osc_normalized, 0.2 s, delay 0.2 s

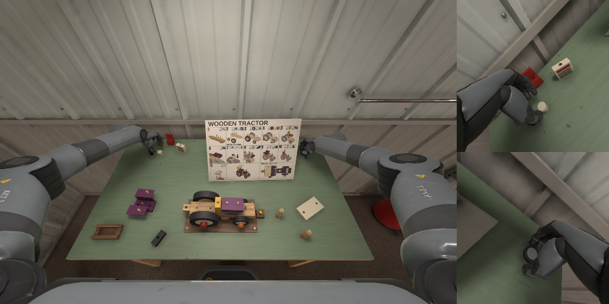R 698 -424 841, -1 2 -100, 100 1 -1, 46, tips 17 16 123, 26 78 125, 6 78 124, -13 40 67. L 699 384 884, -1 -2 -100, -97 26 0, 37, tips 17 -20 124, 26 -73 125, 6 -73 125, -13 -40 66. Base. Head 0 50. Camera 128 0 1526, 64 0 -77, 0 -100 0

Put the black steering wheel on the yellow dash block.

[0.000, 0.000, 0.000, 0.000, 0.000, 0.000, 0.30, 0.000, 0.026, 0.000, -0.003, -0.027, 0.000, 0.000, -0.025, 0.000, 0.000, 0.000, 0.000, 0.000, 0.000, 0.000, 0.000, 0.000, 0.000, 0.23, 0.000, 0.000, 0.000, 0.000, 0.000, 0.000, 0.000, 0.000, 0.000, 0.000, 0.000, 0.000, 0.000, 0.000, 0.000, 0.000, 0.000]
